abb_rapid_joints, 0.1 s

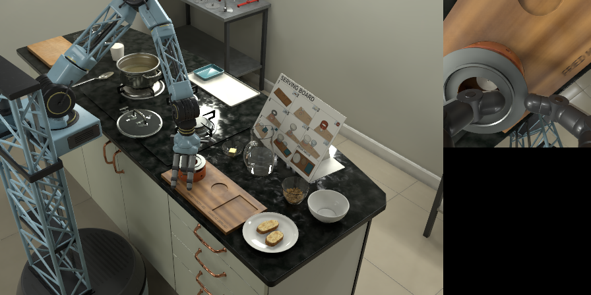R joints 10 47 -56 126 62 43 36, 351 -427 69, 0 0 -100, -82 -57 0, 20, tips 0 -26 158, 30 113 166, 0 18 160, -30 116 165. Torso joints 591. Base. Camera -680 -1660 1367, 56 57 -60, 71 -70 0
MoveAbsJ [10.3,46.7,-56.0,125.5,61.7,43.0,35.8], vmax, fine, tool0;
g_MoveTo 20.4;
Set_thumb [0.0,-25.6,158.4];
Set_index [30.3,112.6,165.9];
Set_middle [0.0,18.1,160.1];
Set_ring [-30.3,115.9,164.6];
Set_torso [591.5];
Set_base [0.0,0.0,0.0];

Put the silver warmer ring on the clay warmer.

MoveAbsJ [11.8,47.0,-54.3,125.7,63.7,42.1,34.1], vmax, fine, tool0;
g_MoveTo 6.0;
Set_thumb [0.0,-22.4,156.9];
Set_index [30.3,112.6,165.8];
Set_middle [0.0,14.1,158.5];
Set_ring [-30.3,118.2,163.1];
